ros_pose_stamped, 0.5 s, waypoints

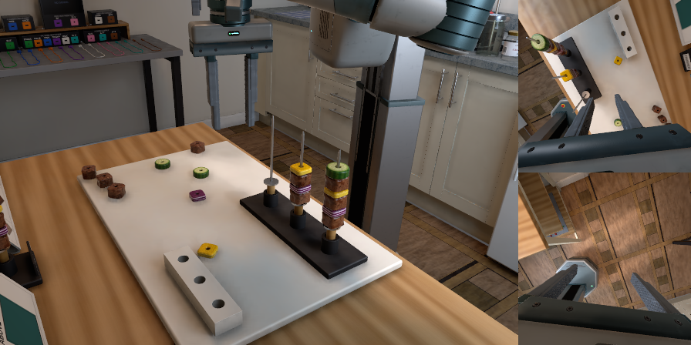R 450 -368 294, 0 0 -100, -14 -99 0, 128. L 475 542 221, -1 0 -100, 100 6 -1, 49. Base. Camera 591 1272 496, -20 -87 -46, -98 21 1
right_pose: {position: {x: 0.4500, y: -0.3681, z: 0.2938}, orientation: {x: -0.998, y: 0.068, z: 0.001, w: 0.000}}
right_gripper: {position: 0.1280}
left_pose: {position: {x: 0.4746, y: 0.5417, z: 0.2212}, orientation: {x: -0.687, y: -0.727, z: 0.005, w: 0.004}}
left_gripper: {position: 0.0492}
base: {forward: 0.0000, left: 0.0000, turn_left: 0.000}

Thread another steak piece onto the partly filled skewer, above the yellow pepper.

right_pose: {position: {x: 0.4496, y: -0.3683, z: 0.2939}, orientation: {x: -0.998, y: 0.068, z: 0.002, w: 0.001}}
left_pose: {position: {x: 0.5876, y: 0.4756, z: 0.1554}, orientation: {x: -0.768, y: -0.640, z: 0.002, w: 0.001}}
base: {forward: 0.0000, left: -0.0001, turn_left: 0.000}
